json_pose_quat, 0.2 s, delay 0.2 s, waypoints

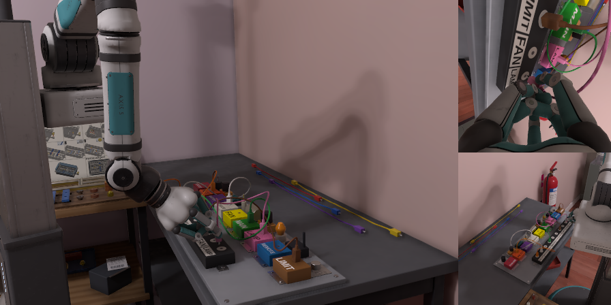R 244 -347 79, 72 -19 -67, 38 -69 61, 15, tips 0 11 131, 14 -4 147, -14 -19 85, -8 9 146, 15 8 111. Base. Camera -225 -1129 445, 54 82 -19, 83 -56 -4
{"arm": {"position": [0.244, -0.347, 0.079], "rotation": [0.233, 0.858, 0.315, 0.333], "gripper": 0.015, "thumb": [0.000, 0.011, 0.131], "index": [0.014, -0.004, 0.147], "middle": [-0.014, -0.019, 0.085], "ring": [-0.008, 0.009, 0.146], "little": [0.015, 0.008, 0.111]}, "base": [0.000, 0.000, 0.000]}

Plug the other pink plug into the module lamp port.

{"arm": {"position": [0.247, -0.351, 0.072], "rotation": [0.236, 0.858, 0.316, 0.328], "gripper": 0.012, "thumb": [0.000, 0.018, 0.123], "index": [0.006, 0.001, 0.142], "middle": [-0.013, -0.017, 0.093], "ring": [-0.001, 0.003, 0.140], "little": [0.019, 0.006, 0.103]}}
